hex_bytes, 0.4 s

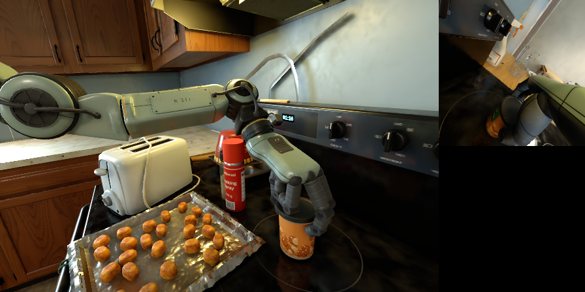R 134 249 327, 7 99 -10, 50 -12 -86, 61, tips 20 14 149, 31 95 150, 8 94 150, -14 52 68. Camera 330, -2 30 96, 100 6 0

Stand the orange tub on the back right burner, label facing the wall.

7FB7F08477F77F881173D7F4716819802867803802875813800800800
